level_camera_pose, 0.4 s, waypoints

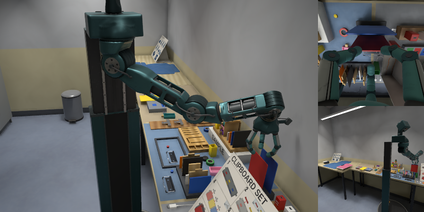R 408 562 863, 0 100 0, -35 0 -94, 47, tips 0 -31 153, 28 16 152, -28 16 152. Base. Camera 1569, 0 40 92, 100 -1 0
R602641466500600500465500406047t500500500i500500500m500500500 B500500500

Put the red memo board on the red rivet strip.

R603648466498600500464499407031t500509500i493496500m507496500
